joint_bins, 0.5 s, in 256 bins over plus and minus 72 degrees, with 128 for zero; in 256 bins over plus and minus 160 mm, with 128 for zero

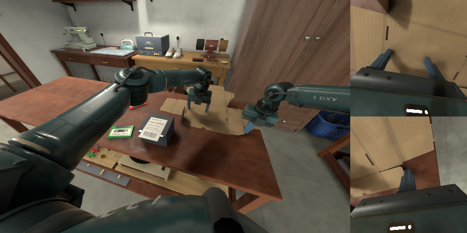R joints 106 31 -124 80 -68 63 -133, 552 -183 14, 5 10 -99, -12 -99 -11, 0. L joints 92 3 -107 42 -84 72 -141, 647 58 16, 21 0 -98, -1 -100 0, 87. Torso joints 259. Base. Head 17 41. Camera 107 24 415, 72 22 -66, 29 -96 0

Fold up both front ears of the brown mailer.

121 139 145 128 146 124 114 0 128 128 128 128 128 128 128 204 128 128 128 128 128 128
